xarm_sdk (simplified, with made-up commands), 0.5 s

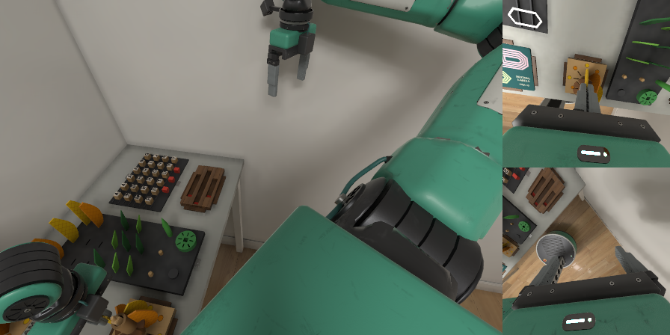R 410 -527 402, 0 0 -100, 0 -100 0, 110. L 392 59 136, 0 0 -100, 53 -85 0, 2. Base. Camera 109 -62 655, 47 -52 -71, -74 -67 0
right.set_servo_cartesian([409.9, -526.8, 402.4, -179.9, 0.1, 0.0])
right.set_gripper_position(850)
left.set_servo_cartesian([391.6, 58.9, 136.2, 179.9, 0.2, 31.7])
left.set_gripper_position(14)
base.move(0.0, 0.0, 0.0)

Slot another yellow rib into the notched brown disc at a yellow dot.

right.set_servo_cartesian([410.0, -527.1, 402.3, -180.0, 0.1, 0.0])
left.set_servo_cartesian([389.8, 58.1, 133.0, 179.9, 0.3, 31.7])
left.set_gripper_position(2)
